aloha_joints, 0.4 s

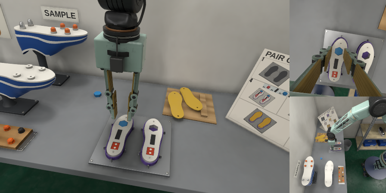R joints 10 54 86 0 40 -11, 904 -155 71, 0 0 -100, 1 -100 0, 39. Torso joints 166. Camera 444 -264 453, 82 7 -56, 13 -99 7
[0.175, 0.939, 1.508, -0.003, 0.692, -0.185, 0.22, 0.166]

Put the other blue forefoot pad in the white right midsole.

[0.107, 0.988, 1.336, 0.000, 0.815, -0.420, 0.24, 0.166]
